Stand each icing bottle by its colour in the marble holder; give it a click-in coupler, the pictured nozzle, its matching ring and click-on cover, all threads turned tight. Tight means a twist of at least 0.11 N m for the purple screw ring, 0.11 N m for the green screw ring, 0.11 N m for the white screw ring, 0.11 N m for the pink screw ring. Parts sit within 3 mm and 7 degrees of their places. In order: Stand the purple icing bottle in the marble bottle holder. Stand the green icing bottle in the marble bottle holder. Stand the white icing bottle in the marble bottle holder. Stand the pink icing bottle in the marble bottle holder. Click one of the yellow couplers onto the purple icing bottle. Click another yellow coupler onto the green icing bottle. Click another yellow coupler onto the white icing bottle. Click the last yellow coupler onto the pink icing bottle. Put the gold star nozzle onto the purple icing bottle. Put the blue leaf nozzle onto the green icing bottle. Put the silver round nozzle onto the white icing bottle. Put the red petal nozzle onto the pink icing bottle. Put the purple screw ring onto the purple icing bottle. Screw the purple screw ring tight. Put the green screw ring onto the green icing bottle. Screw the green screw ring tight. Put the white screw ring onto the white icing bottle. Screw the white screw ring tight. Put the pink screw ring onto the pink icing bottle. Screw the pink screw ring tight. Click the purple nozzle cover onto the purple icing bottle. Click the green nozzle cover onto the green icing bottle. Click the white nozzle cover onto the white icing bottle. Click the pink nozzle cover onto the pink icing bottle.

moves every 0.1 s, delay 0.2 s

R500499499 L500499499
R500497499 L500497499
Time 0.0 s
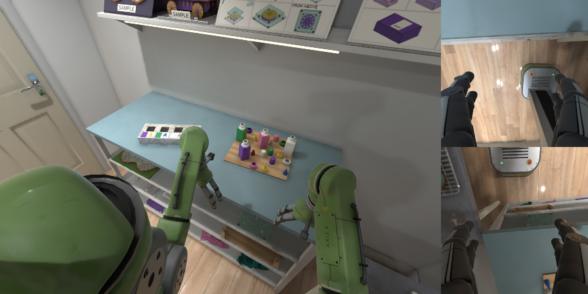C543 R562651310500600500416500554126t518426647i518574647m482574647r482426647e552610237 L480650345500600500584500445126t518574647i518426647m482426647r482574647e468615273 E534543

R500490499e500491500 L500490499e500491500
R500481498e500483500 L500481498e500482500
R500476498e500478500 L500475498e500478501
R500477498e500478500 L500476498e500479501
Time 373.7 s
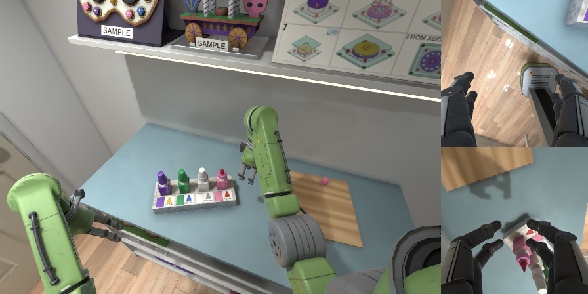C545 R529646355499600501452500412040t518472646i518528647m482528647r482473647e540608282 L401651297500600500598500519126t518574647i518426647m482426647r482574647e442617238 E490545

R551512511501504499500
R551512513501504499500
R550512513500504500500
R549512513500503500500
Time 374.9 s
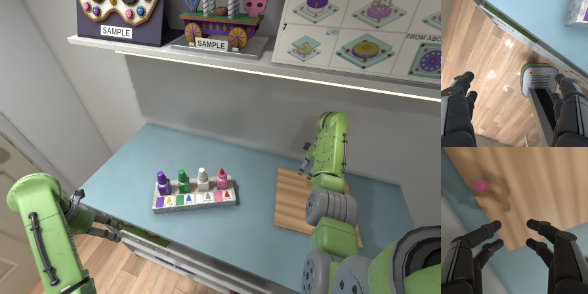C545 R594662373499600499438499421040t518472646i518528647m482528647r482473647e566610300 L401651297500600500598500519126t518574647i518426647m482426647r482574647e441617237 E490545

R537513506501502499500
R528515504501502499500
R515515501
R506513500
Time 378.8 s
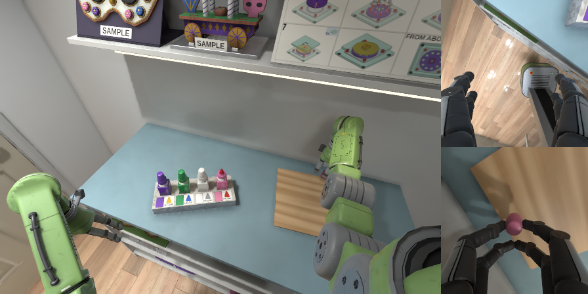C545 R611669378500600501436501423021t518481646i518519646m482506642r482493642e576605307 L401651297500600500598500519126t518574647i518426647m482426647r482574647e441617237 E490545

R446485490499490500500
R447484485500489500500
R448484482500488501500
R449485481499488501500
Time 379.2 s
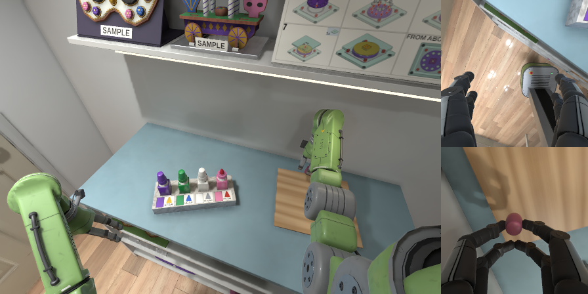C545 R587661376501600500449500414021t518481646i518518646m482506642r482493642e564609302 L401651297500600500598500519126t518574647i518426647m482426647r482574647e441617237 E490545

R450485480499488501500
R450485479499488500500
R449485479499488500500
R449485480499488501500
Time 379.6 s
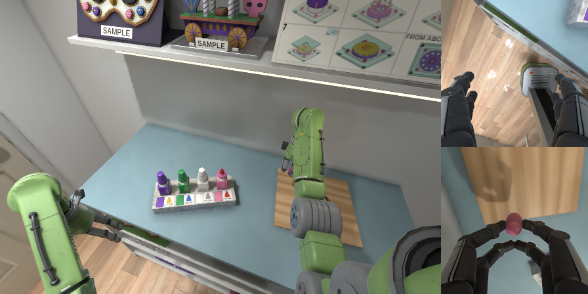C545 R566654368500600501465501406021t518481646i518518646m482506642r482493642e554611294 L401651297500600500598500519126t518574647i518426647m482426647r482574647e442617238 E490545

R449485481499489501500
R448485483499489501500
R448485486499488500500
R448485490499488500500
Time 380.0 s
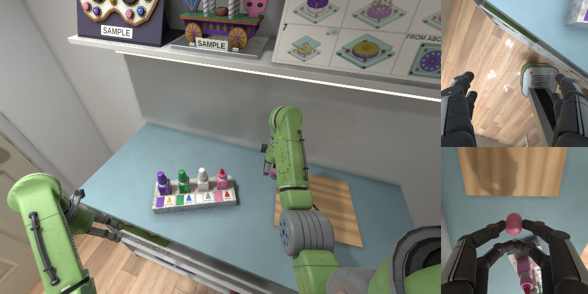C545 R544648360500600501481501402021t518481646i518518646m482506642r482493642e546609286 L401651297500600500598500519126t518574647i518426647m482426647r482574647e442617238 E490545

R448483496499489501500
R448481501499489501500
R450480506500490500500
R453481510500491501500
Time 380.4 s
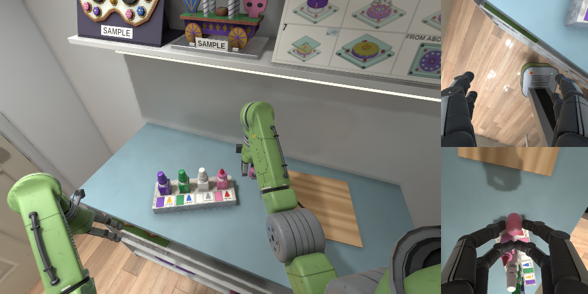C545 R522641355500600500498500400021t518481646i518518646m482506642r482493642e538604285 L401651297500600500598500519126t518574647i518426647m482426647r482574647e442617238 E490545

R460489512500492501500
R469502512500494501500
R480512509501496501500t501511496
R491516505501498501500
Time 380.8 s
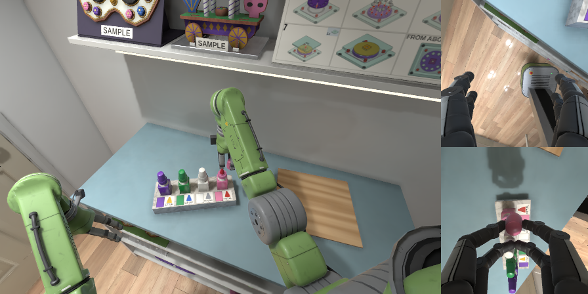C545 R502634359501600499512499401021t518481646i518518646m482506642r482493642e528597292 L401651297500600500598500519126t518574647i518426647m482426647r482574647e442617238 E490545

R498513501
hold
hold
hold
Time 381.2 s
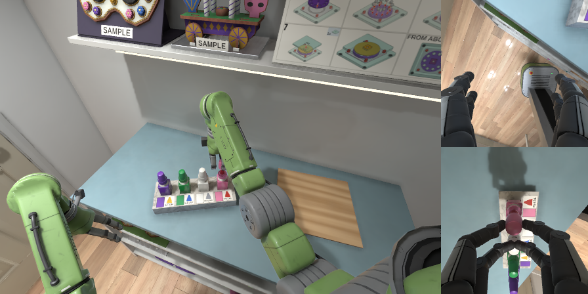C545 R495640362500600499516499401021t519481646i518518646m482506642r482493642e525601295 L401651297500600500598500519126t518574647i518426647m482426647r482574647e442617237 E490545

R501500499
hold
hold
R502500499
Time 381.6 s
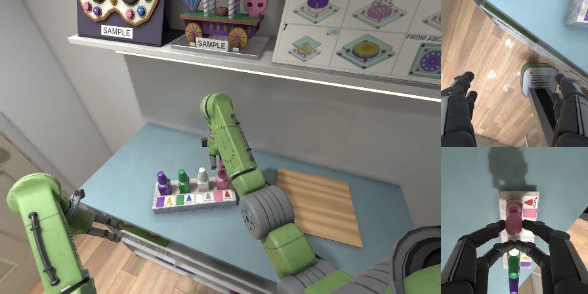C545 R495640362500600500516500401021t519481646i518518646m482506642r482493642e525601295 L401651297500600500598500519126t518574647i518426647m482426647r482574647e442617238 E490545

R503500499
hold
hold
hold
R500502499t500514494i500481493m500493497r500507497
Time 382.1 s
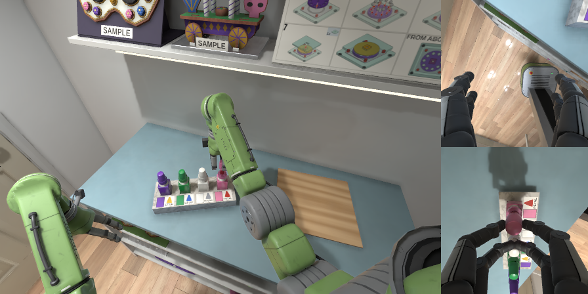C545 R496640362500600500516500401021t519481646i518518646m482506642r482493642e525602295 L401651297500600500598500519126t518574647i518426647m482426647r482574647e442617238 E490545

R499504498t500522490i500471486m500483491r500517491
R499509498t500524489i500467484m500480489r500520489e499503499
R500514499t499525489i501466483m500480489r500520489e500505498
R501515499r500520489
R501512499i501465483
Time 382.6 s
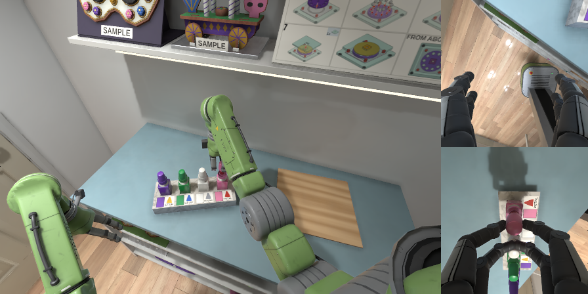C545 R495643362500600500516500401020t519482646i518518646m482505641r482494641e525603294 L401652297500600500598500519126t518574647i518426647m482426647r482574647e442617237 E490545

R501509499i501465482m500480488
R501510499
R501509499
R502512498500499499500
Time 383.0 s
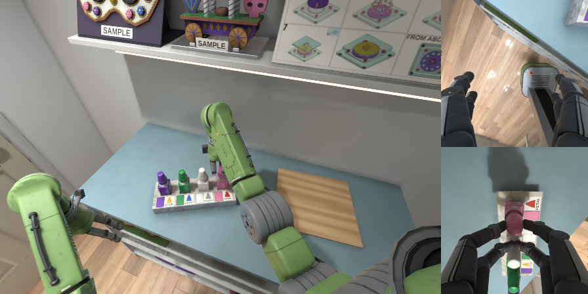C545 R495648362500600500516500401019t518483646i518519646m482505642r482495641e525606294 L401651297500600500598500519126t518574647i518426647m482426647r482574647e442617238 E490545

R502513498
R501516497
R501517497
R501519497
